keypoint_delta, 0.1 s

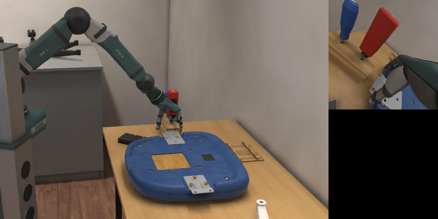R 41 690 1699, -1 100 4, 97 0 24, 60, tips 15 -4 125, 15 97 126, 6 43 73. Base. Camera 787, 1 34 94, 100 -3 0

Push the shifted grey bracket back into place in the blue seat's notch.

R500511500505500501496500499t500503499i500498499m500500501 B500500500
